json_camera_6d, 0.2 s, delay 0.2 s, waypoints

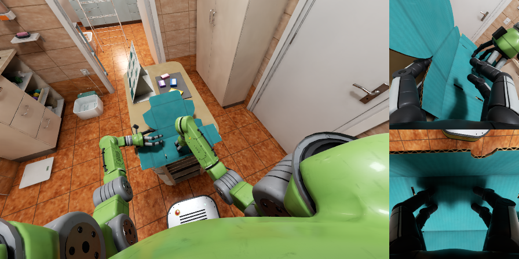R -48 104 797, -3 49 87, -93 31 -21, 71, tips 18 -43 147, 18 43 147, -18 43 146, -18 -43 146. L -217 41 792, 87 -13 47, 48 35 -80, 65, tips 18 36 147, 18 -45 147, -18 -38 147, -18 36 147. Base. Head -14 57. Camera 1603, 0 -55 -84
{"right": {"position": [-0.048, 0.104, 0.797], "rotation": [0.373, 0.814, -0.445, -0.927, 0.312, -0.206], "gripper": 0.071, "thumb": [0.018, -0.043, 0.147], "index": [0.018, 0.043, 0.147], "middle": [-0.018, 0.043, 0.146], "ring": [-0.018, -0.043, 0.146]}, "left": {"position": [-0.217, 0.041, 0.792], "rotation": [0.062, -0.928, -0.368, 0.483, 0.350, -0.803], "gripper": 0.065, "thumb": [0.018, 0.036, 0.147], "index": [0.018, -0.045, 0.147], "middle": [-0.018, -0.038, 0.147], "ring": [-0.018, 0.036, 0.147]}, "base": [0.000, 0.000, 0.000], "head": [-0.245, 0.993]}

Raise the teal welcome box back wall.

{"right": {"position": [-0.046, 0.110, 0.810], "rotation": [0.379, 0.775, -0.506, -0.925, 0.318, -0.207], "gripper": 0.071, "thumb": [0.018, -0.043, 0.147], "index": [0.018, 0.044, 0.146], "middle": [-0.018, 0.043, 0.148], "ring": [-0.018, -0.044, 0.147]}, "left": {"position": [-0.207, 0.061, 0.785], "rotation": [0.220, -0.762, -0.609, 0.428, 0.637, -0.642], "gripper": 0.049, "thumb": [0.018, 0.038, 0.147], "index": [0.018, -0.030, 0.145], "middle": [-0.018, -0.044, 0.147], "ring": [-0.018, 0.038, 0.147]}, "base": [0.000, 0.000, 0.000], "head": [-0.244, 0.993]}
